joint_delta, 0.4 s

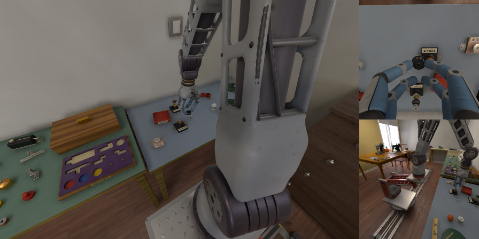R joints 19 18 123 0 39 -108, 718 -139 127, 0 0 -100, 1 100 0, 21, tips 18 -19 146, 18 18 147, -18 11 145, -18 -12 145. Torso joints 335. Base. Head -31 45. Camera 306 149 549, 61 -36 -71, -51 -86 0

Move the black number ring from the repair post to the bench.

R584520535498446417484t500505498i500493497m500500500r500500500 B500500500 E500499
